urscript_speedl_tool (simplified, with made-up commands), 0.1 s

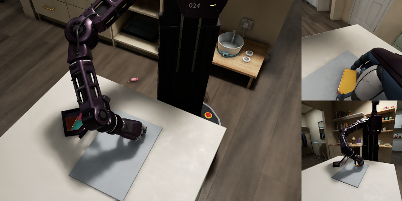R -57 831 552, 6 93 37, 99 0 -14, 35, tips 13 7 104, 12 72 105, 5 37 62, -9 34 55, -18 33 50. Base. Camera 855, 0 77 64, 100 0 0

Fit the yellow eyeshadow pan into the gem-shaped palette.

speedl(in_tool([0.015, -0.002, -0.029, -0.01, 0.02, 0.18]), a=5)
rq_move(194)
set_thumb([0.000, 0.000, 0.000])
set_index([0.000, 0.000, 0.000])
set_middle([0.000, 0.000, 0.000])
set_ring([0.000, 0.000, 0.000])
set_little([0.000, 0.000, 0.000])
set_base([0.000, 0.000, 0.00])
